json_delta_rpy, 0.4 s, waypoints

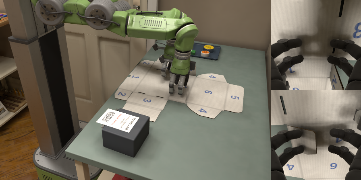R 611 -54 20, 0 1 -100, 0 100 1, 49, tips 18 -32 130, 18 33 131, -18 32 131, -18 -32 131. L 544 66 14, 0 0 -100, 0 100 0, 49, tips 18 32 131, 18 -32 131, -18 -32 131, -18 32 131. Base. Camera 775 -931 597, -31 77 -55, 93 38 0

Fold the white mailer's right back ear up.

{"right": {"position": {"x": -26.1, "y": -46.7, "z": 17.9}, "rotation": {"roll": 0.0, "pitch": -0.1, "yaw": 0.0}, "grip": 0.27, "thumb": {"thumb_x": 1.0, "thumb_y": 0.0, "thumb_z": 0.5}, "index": {"index_x": 0.0, "index_y": -15.7, "index_z": 0.1}, "middle": {"middle_x": 0.0, "middle_y": -15.3, "middle_z": 0.1}, "ring": {"ring_x": 0.0, "ring_y": 0.4, "ring_z": 0.0}}, "left": {"position": {"x": 0.4, "y": 0.1, "z": -0.6}, "grip": 0.18, "thumb": {"thumb_x": 0.0, "thumb_y": -14.0, "thumb_z": -0.2}, "index": {"index_x": 0.0, "index_y": 15.4, "index_z": 0.1}, "middle": {"middle_x": 0.0, "middle_y": 15.4, "middle_z": 0.1}, "ring": {"ring_x": 0.0, "ring_y": -14.8, "ring_z": 0.0}}}
